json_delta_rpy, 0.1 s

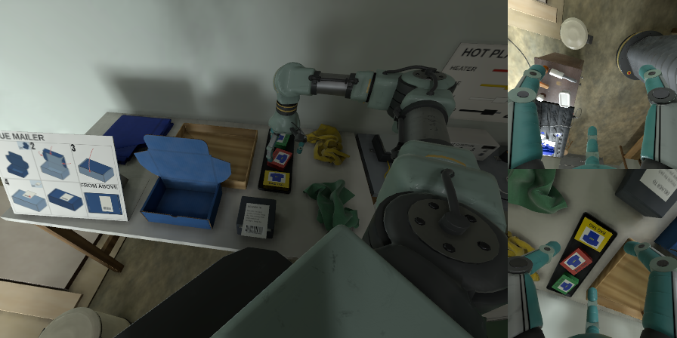R 448 -445 190, -1 0 -100, 72 69 0, 105, tips 0 -61 147, 52 30 147, -52 30 147. L 385 453 358, 0 0 -100, 0 -100 0, 142, tips 0 82 147, 71 -41 147, -71 -41 147. Base. Head -38 49. Camera 86 -48 689, 52 -40 -75, -61 -79 0

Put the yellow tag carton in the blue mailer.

{"right": {"position": {"x": 0.1, "y": -0.4, "z": -22.8}}}
